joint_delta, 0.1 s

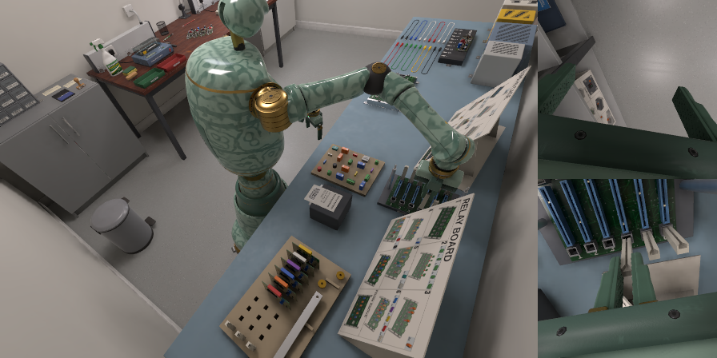R joints 102 7 107 84 57 87 -146, 405 -586 936, 0 0 -100, 52 -86 0, 11. L joints 14 -3 -23 91 43 -122 65, 398 105 706, 0 0 -100, 0 100 0, 110. Torso joints 327. Base. Camera -166 -869 1697, 16 62 -77, 89 -42 -15

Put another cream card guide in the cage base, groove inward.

R495501503498506496502495 B500500500
